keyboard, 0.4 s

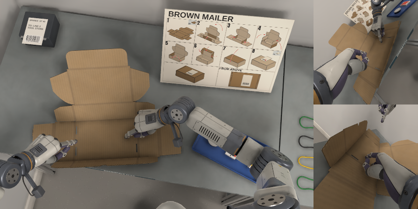R -63 1245 334, -15 99 -2, -98 -15 -9, 0, tips 32 78 94, 29 110 121, 5 40 64, -10 38 59, -22 37 55. L -328 1125 232, 9 99 11, -63 14 -77, 0, tips 33 -79 94, 28 -107 124, 5 -40 65, -10 -37 59, -22 -37 57. Camera 1245, -1 94 33, 100 1 0

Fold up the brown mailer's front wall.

R> r2 L> a4 f4 w41 e23 j1 index -1 1 0
